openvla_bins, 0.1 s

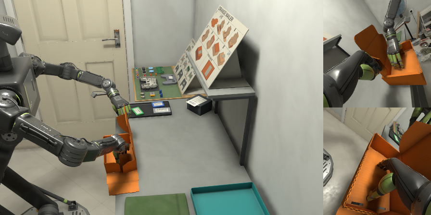R -215 266 1644, 3 84 55, -3 -55 84, 96, tips 15 -12 123, 21 104 125, 4 105 126, -13 104 122, -28 103 103. L -210 70 1719, 25 96 14, -48 -1 88, 0, tips 14 -48 122, 22 -50 125, 5 -50 125, -12 -51 122, -27 -53 109. Base. Camera 1850, -1 -86 -52

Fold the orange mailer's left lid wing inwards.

128 128 128 128 128 128 229 128 128 128 128 128 128 128 128 128 128 128 128 128 128 128 129 130 123 126 118 122 0 128 128 128 128 128 128 128 128 128 128 128 128 128 128 128 128 128 128
